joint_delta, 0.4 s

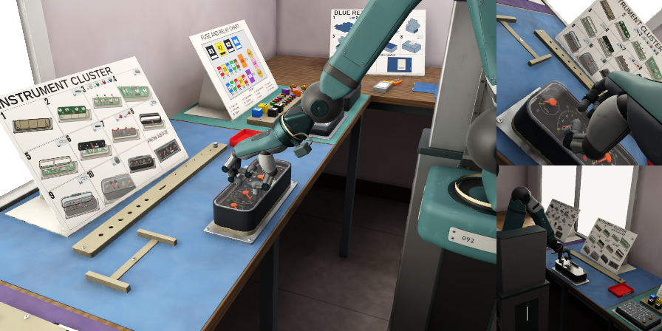R joints 83 10 140 -15 0, 128 -438 74, 2 -13 -99, 12 -98 13, 8, tips 18 31 105, 18 65 108, 6 44 74. Torso joints 506. Base. Camera 864 -96 514, -82 -38 -43, -42 91 -1

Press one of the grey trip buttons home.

R551484442576497503t500498503m500500500 B500500500
